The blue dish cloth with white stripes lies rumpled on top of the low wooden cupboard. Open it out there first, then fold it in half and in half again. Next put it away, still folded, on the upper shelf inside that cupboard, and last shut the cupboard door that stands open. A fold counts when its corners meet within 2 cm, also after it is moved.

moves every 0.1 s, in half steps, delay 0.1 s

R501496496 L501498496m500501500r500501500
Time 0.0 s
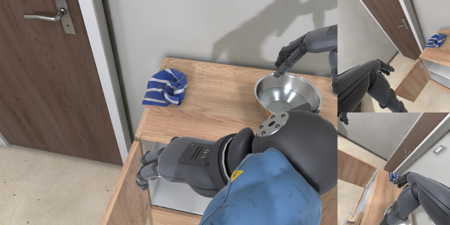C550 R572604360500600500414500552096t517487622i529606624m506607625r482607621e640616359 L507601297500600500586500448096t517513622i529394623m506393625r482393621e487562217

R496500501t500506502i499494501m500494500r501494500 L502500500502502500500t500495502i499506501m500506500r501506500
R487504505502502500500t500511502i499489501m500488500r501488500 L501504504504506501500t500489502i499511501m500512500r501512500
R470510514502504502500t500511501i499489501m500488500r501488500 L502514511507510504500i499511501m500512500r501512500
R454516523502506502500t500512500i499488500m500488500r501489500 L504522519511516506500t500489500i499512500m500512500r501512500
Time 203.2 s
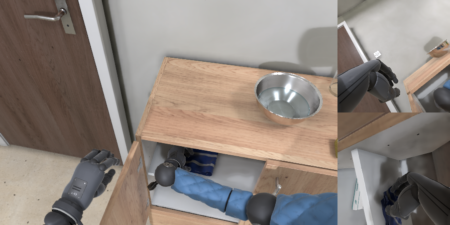C550 R512736389554582520480490597037t517520624i526573625m506573624r485573621e560681318 L462658338529564571477577440012t517468624i525439624m506439624r486439621e466641219

hold
hold
hold
hold
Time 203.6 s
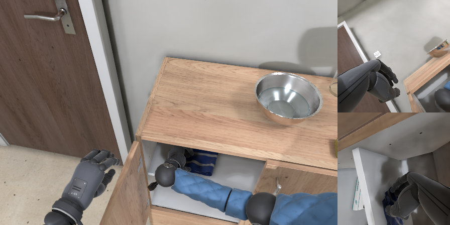C550 R512737389554582520479490597037t517520624i526573625m506573624r485573621e560680319 L462658338529564571477577440012t517468624i525439624m506439624r486439621e466641219

R505496497
R507496497
R509498498
R507500497
R505502497
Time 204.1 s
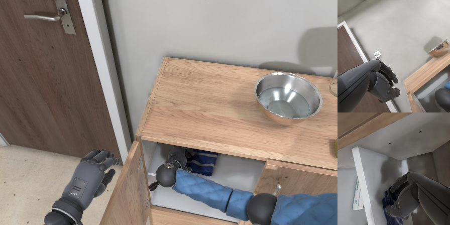C550 R513737389554582520480490597037t517520624i526573625m506573624r485573621e561681318 L462658338529564571477577440012t517468624i525439624m506439624r486439621e466641219

R502502498
hold
R500500498
hold
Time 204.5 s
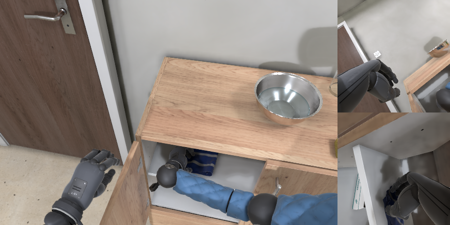C550 R513738389554582520479490597037t517520624i526573625m506573624r485573621e561681318 L462658338529564571477577440012t517468624i525439624m506439624r486439621e466641219

hold
R503498496t500502500i500498500m500498500r500498500
Rt501504499m500499500r500495500
R503500495t501506499i500497500
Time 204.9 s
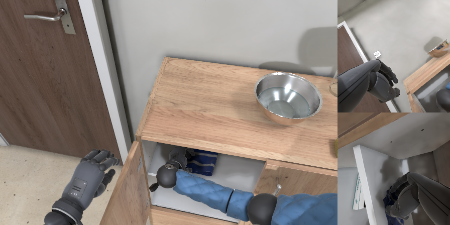C550 R513738389554582520479490597036t517521624i526573625m506573624r485572621e560681318 L462658338529564571477577440012t517468624i525439624m506439624r486439621e466641219

Rt500506499m500499500r500496500
R503500495t500504500
R503500495i500497500r500498500
R503500495t500502500m500499500
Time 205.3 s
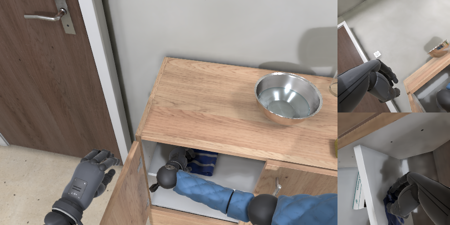C550 R514738388554582520480489597028t517527623i526572625m506572624r486568621e561681318 L462658338529564571477577440012t517468624i525439624m506439624r486439621e466641219

Rt500502500i500496500m500498500r500498500
Rt500502500i500496499r500498500
Rt500502500m500498500
Rt500502500i500497499m500498500r500498500
hold
Ri500498500
R503498496
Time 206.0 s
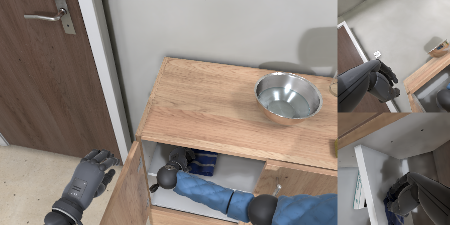C550 R514738388554582520480489597022t517530623i525568624m506568624r486564621e561682318 L462658338529564571477577440012t517468624i525439624m506439624r486439621e466641219

R503494496t500497500i500499500r500503500
R503492496t500495500i500501500m500501500r500505500
R502488498
R500488498502504502500t500493501i501506501m500505501r499507500
R496490499501510504500i500504500m500504500
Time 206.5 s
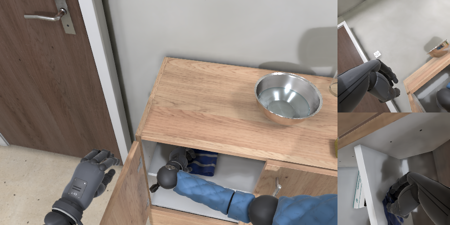C550 R514737387554582520480490597026t517526623i525568624m506569624r486568621e561682317 L462658338529564571477577440012t517468624i525439624m506439624r486439621e466641219

R494492501499512506500i500503500
R495492503499514506500t500498500
R496494501501514506500
R496494501501512504500
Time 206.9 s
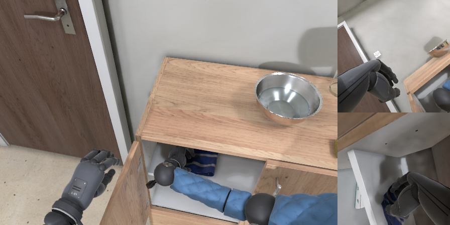C550 R513736388552584515489489599035t517521624i526572624m506573624r485573621e558680318 L462658338529564571477577440012t517468624i525439624m506439624r486439621e466641219

R498494500502508502500
hold
hold
hold
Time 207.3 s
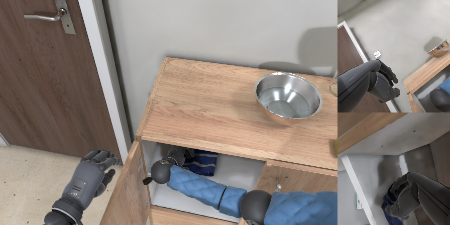C550 R512736388551585513495488599035t517521624i526572624m506573624r485573621e555678319 L462658338529564571477577440012t517468624i525439624m506439624r486439621e466641219

hold
R502500498
R502502498
R504502499
R504502499
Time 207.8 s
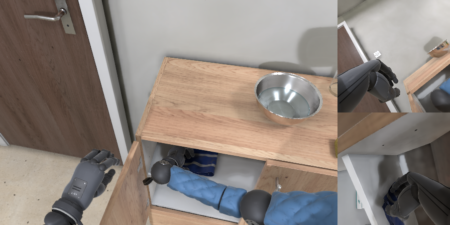C550 R512737388552585513495488599035t517521624i526572624m506573624r485573621e555678319 L462658338529564571477577440012t517468624i525439624m506439624r486439621e466641219

R504504501
R502502500
R500502498
hold
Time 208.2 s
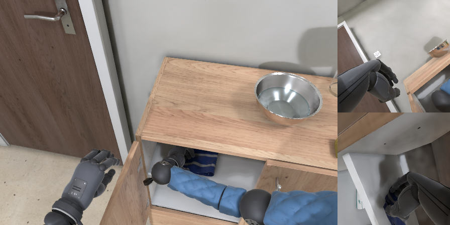C550 R512738388551585513495488599036t516520624i526572624m506573624r485573621e555677319 L462658338529564571477577440012t517468624i525439624m506439624r486439621e466641219

R503502496
hold
Rt502500500
Rt503500500
Rt502501500i500501500r500498500
R505502497502502500500t502505500i500499500m500499500r501494500
R505502495504502501500t502506500i500498500
R506502493506500501500
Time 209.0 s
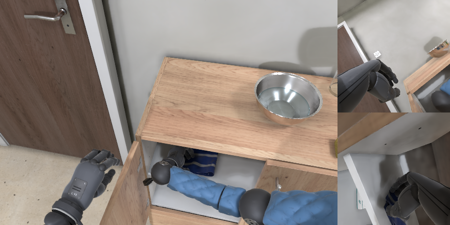C550 R512738388551585513496488599035t515521623i526572624m506572624r485570621e554677319 L462658338529564571477577440012t517468624i525439624m506439624r486439621e466641219

R506502493506498501500t502506499i500498500m500499500
R505504497504500501500i500498500m500498500r500499500
Ri500498500r500498500
Rt503503500
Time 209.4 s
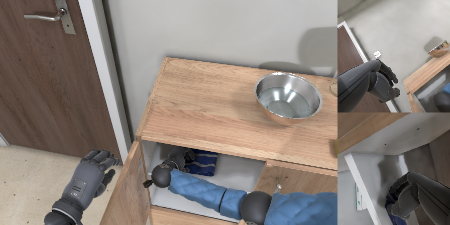C550 R512738388551585515495485599029t514525623i526570624m506571624r486567621e555678318 L462658338529564571477577440012t517468624i525439624m506439624r486439621e466641219

R505502497t503503500m500499500
Rt503502500
Rt503503500i500499500r500499500
Rt503503500i500498500m500499500
R505502497t503504500
R505502495502500500500m500499500r500499500
R505504495t503504500i500498500m500499500
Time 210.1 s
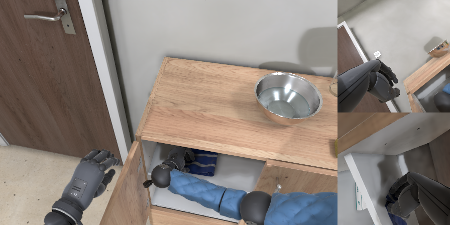C550 R512739387551585515496485599025t514527623i525568624m506569624r486565621e555678318 L462658338529564571477577440012t517468624i525439624m506439624r486439621e466641219

R505504495m500498500r500499500
R505504495t503503500r500499500
R505504495502500500500t503503500i500498500r500498500
Rt503503500m500499500
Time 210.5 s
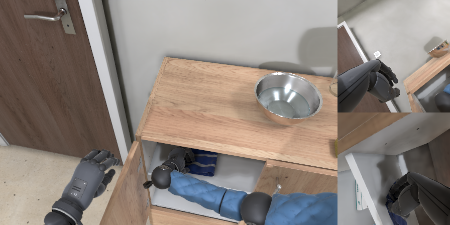C550 R512739387551585516496484599021t514529623i525567625m506567624r486564621e555678318 L462658338529564571477577440012t517468624i525439624m506439624r486439621e466641219

Rm500499500r500498500
hold
Rt503501500m500499500
Rr500499500
Rt503500500
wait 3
R506502499496500501500t502500501
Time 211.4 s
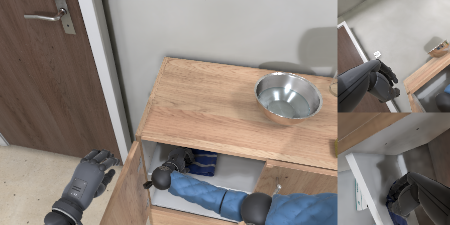C550 R512739387551585516496483599019t514530623i525565625m506565624r486561621e556678318 L462658338529564571477577440012t517468624i525439624m506439624r486439621e466641219

R506502499490500500500
R504500499488500500500
R504500499488500500500t502500500
R505500497489500502500t501499500i500501500m500501500r500502500
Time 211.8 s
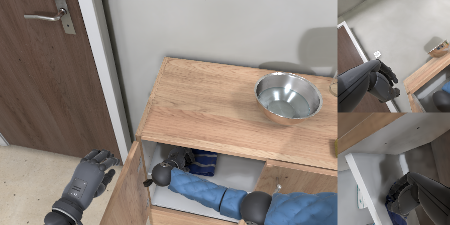C550 R512738387551586511496490599019t516530624i525565624m506565624r486561621e555678319 L462658338529564571477577440012t517468624i525439624m506439624r486439621e466641219

R506500493491500502500t501497500i500502500r500505500
R506500491494500501500t500494500i500504500m500504500r499509500
R506502493494500501500i500504500
hold
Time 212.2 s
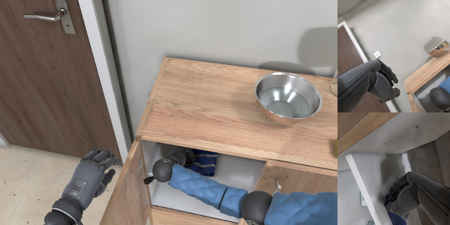C550 R512738386549587507496495600026t517526624i525568624m506568624r486567621e556678319 L462658338529564571477577440012t517468624i525439624m506439624r486439621e466641219

R505502495498500500500
hold
Ri500502500
Ri500502501
R505498495e500496508
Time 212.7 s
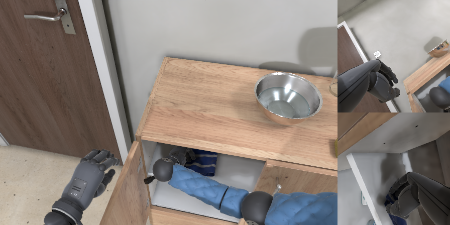C550 R512738386549587506496496600029t517524623i526569624m506569624r485570621e556678318 L462658338529564571477577440012t517468624i525439624m506439624r486439621e466641219

R503494495i500502501
R505488497
R503480495
R502478488i500499500
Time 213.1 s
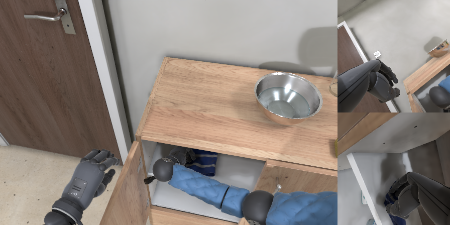C550 R513737386549587506496496600030t517524623i526571625m506569624r485570621e557679319 L462658338529564571477577440012t517468624i525439624m506439624r486439621e466641219

R502478482
R502480478504498503500
R503482474509498506500t500499500m500501500r500501500
R502486472518496512500
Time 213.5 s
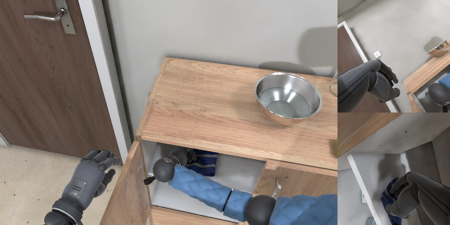C550 R513733383549587507495495600030t517524623i526570625m506569624r485570621e560681316 L462658338529564571477577440012t517468624i525439624m506439624r486439621e466641219

R502490470523494517500
R503492468525492519500
R503492468526492522500e553526480
R502494470528492522500e556520495
